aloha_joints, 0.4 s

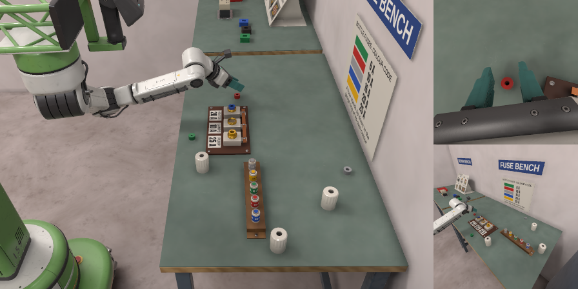R joints -98 52 82 105 146 60 -26, 795 462 63, 70 31 -65, 41 -91 0, 40. Torso joints 394. Base. Camera 722 -827 871, -1 76 -65, 100 -2 -4
[-1.716, 0.906, 1.430, 1.839, 2.550, 1.045, -0.453, 0.43, 0.394, 0.000, 0.000, 0.000]

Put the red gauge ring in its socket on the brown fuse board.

[-1.709, 0.887, 1.436, 1.813, 2.584, 1.031, -0.463, 0.43, 0.393, 0.000, 0.000, 0.000]
